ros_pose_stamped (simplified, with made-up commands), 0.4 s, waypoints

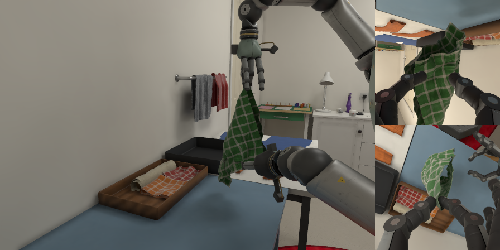R 497 -20 413, 1 0 -100, -51 86 -1, 0, tips 0 -10 146, 23 78 145, 0 7 148, -23 78 145. L 429 93 176, 51 -79 -35, 84 54 0, 31, tips 0 25 145, 23 -102 129, 0 -23 146, -23 -99 133. Camera 283 869 448, 43 -88 -19, -90 -44 0
right_pose: {position: {x: 0.4967, y: -0.0197, z: 0.4132}, orientation: {x: -0.263, y: 0.965, z: -0.002, w: 0.002}}
right_gripper: {position: 0.0000}
right_thumb: {thumb_x: 0.0000, thumb_y: -0.0102, thumb_z: 0.1460}
right_index: {index_x: 0.0230, index_y: 0.0778, index_z: 0.1452}
right_middle: {middle_x: 0.0000, middle_y: 0.0069, middle_z: 0.1483}
right_ring: {ring_x: -0.0230, ring_y: 0.0776, ring_z: 0.1454}
left_pose: {position: {x: 0.4294, y: 0.0926, z: 0.1758}, orientation: {x: 0.392, y: 0.721, z: -0.274, w: 0.501}}
left_gripper: {position: 0.0309}
left_thumb: {thumb_x: 0.0000, thumb_y: 0.0254, thumb_z: 0.1452}
left_index: {index_x: 0.0230, index_y: -0.1016, index_z: 0.1291}
left_middle: {middle_x: 0.0000, middle_y: -0.0231, middle_z: 0.1459}
left_ring: {ring_x: -0.0230, ring_y: -0.0985, ring_z: 0.1327}

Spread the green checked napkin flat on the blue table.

right_pose: {position: {x: 0.4966, y: -0.0197, z: 0.4133}, orientation: {x: -0.263, y: 0.965, z: -0.003, w: 0.002}}
right_thumb: {thumb_x: 0.0000, thumb_y: 0.0045, thumb_z: 0.1393}
right_index: {index_x: 0.0230, index_y: 0.0781, index_z: 0.1449}
right_middle: {middle_x: 0.0000, middle_y: -0.0150, middle_z: 0.1374}
right_ring: {ring_x: -0.0230, ring_y: 0.0776, ring_z: 0.1455}
left_pose: {position: {x: 0.4200, y: 0.0670, z: 0.1747}, orientation: {x: 0.343, y: 0.744, z: -0.234, w: 0.523}}
left_gripper: {position: 0.0323}
left_thumb: {thumb_x: 0.0000, thumb_y: 0.0260, thumb_z: 0.1455}
left_index: {index_x: 0.0230, index_y: -0.1022, index_z: 0.1297}
left_middle: {middle_x: 0.0000, middle_y: -0.0247, middle_z: 0.1463}
left_ring: {ring_x: -0.0230, ring_y: -0.1035, ring_z: 0.1279}
